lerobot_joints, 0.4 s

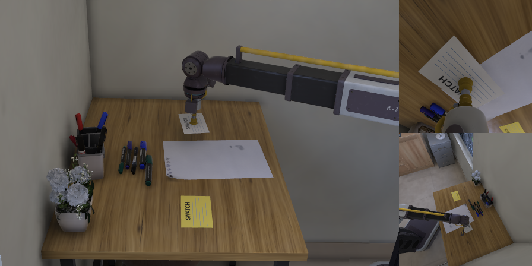R joints 73 88 111 159 0 -88 -98, 271 -717 53, 0 0 -100, -42 91 0, 0. Torso joints 522. Camera 1293 208 786, -66 -58 -49, -68 73 5
{"j1.pos": 72.8, "j2.pos": 88.0, "j3.pos": 111.5, "j4.pos": 159.4, "j5.pos": -0.2, "j6.pos": -88.0, "j7.pos": -97.9, "grip.pos": 0, "t1.pos": 522.1}

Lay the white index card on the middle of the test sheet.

{"j1.pos": 68.3, "j2.pos": 86.2, "j3.pos": 72.6, "j4.pos": 119.2, "j5.pos": 0.0, "j6.pos": -86.3, "j7.pos": -93.3, "grip.pos": 0, "t1.pos": 522.1}
